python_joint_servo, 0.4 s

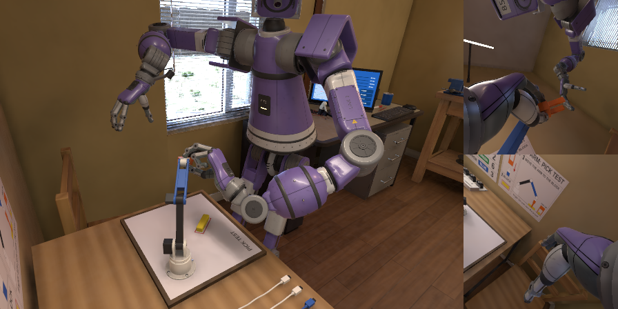R joints 118 79 -116 134 -130 62 -113, 400 -261 241, 0 0 -100, 100 0 0, 96, tips 15 -12 123, 21 106 124, 4 106 125, -13 107 122. L joints 49 43 -71 82 14 65 21, 418 30 218, 36 -92 -14, 26 24 -94, 14, tips 15 -31 124, 24 -60 125, 6 -60 125, -10 -43 56. Torso joints 516. Base. Camera 863 564 574, -68 -59 -44, -67 74 4
right.servo_j([2.055, 1.373, -2.018, 2.347, -2.269, 1.080, -1.967])
right.gripper.move(0.096)
right.move_thumb(0.015, -0.012, 0.123)
right.move_index(0.021, 0.106, 0.124)
right.move_middle(0.004, 0.106, 0.125)
right.move_ring(-0.013, 0.107, 0.122)
left.servo_j([0.861, 0.754, -1.246, 1.432, 0.238, 1.131, 0.358])
left.gripper.move(0.014)
left.move_thumb(0.015, -0.031, 0.124)
left.move_index(0.024, -0.060, 0.125)
left.move_middle(0.006, -0.060, 0.125)
left.move_ring(-0.010, -0.043, 0.056)
torso.move(0.516)
base.move(0.000, 0.000, 0.000)

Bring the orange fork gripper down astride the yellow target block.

left.servo_j([0.951, 0.788, -1.319, 1.400, 0.010, 1.189, 0.311])
left.gripper.move(0.000)
left.move_thumb(0.017, -0.053, 0.117)
left.move_index(0.022, -0.048, 0.121)
left.move_middle(0.005, -0.051, 0.121)
